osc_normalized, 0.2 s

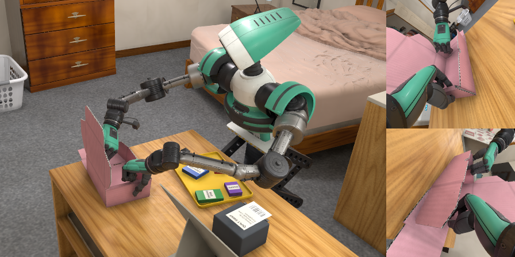R 705 -86 836, 62 -8 -78, 16 99 2, 0, tips 7 38 123, 18 47 122, 7 46 63, -10 44 55, -22 41 51. L 681 129 859, 24 -9 -97, -22 97 -14, 5, tips 7 -28 124, 18 -45 120, 6 -51 67, -10 -43 56, -22 -41 51. Base. Camera 1216 1120 1717, -53 -69 -49, -82 57 7

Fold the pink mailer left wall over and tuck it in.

[0.000, 0.000, 0.000, 0.000, 0.000, 0.000, 1.00, 0.000, 0.000, 0.000, 0.000, 0.000, 0.000, 0.000, 0.000, 0.000, 0.000, 0.000, 0.000, 0.000, 0.000, 0.000, -0.003, 0.001, -0.022, 0.000, 0.000, 0.000, 1.00, 0.008, -0.007, 0.000, -0.002, -0.007, 0.004, -0.001, -0.006, 0.006, 0.000, 0.000, 0.000, 0.000, 0.000, 0.000, 0.000, 0.001, 0.001]
